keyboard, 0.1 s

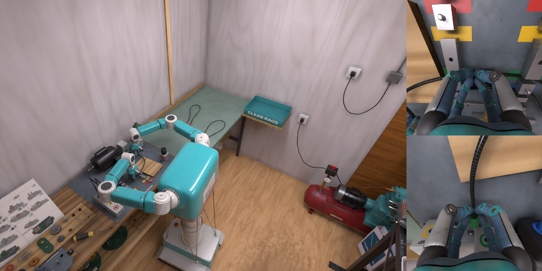R -480 1324 1300, -9 99 7, -98 -8 -16, 14, tips 0 -10 121, 10 0 122, 0 17 124, -18 0 123. L -445 1343 1080, 5 100 8, 21 6 -97, 6, tips 0 10 123, 9 0 123, 0 -10 123, -10 0 123. Base. Camera 2226, 2 65 76, 100 -4 0

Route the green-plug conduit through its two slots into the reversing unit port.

R> a9 s4 x14
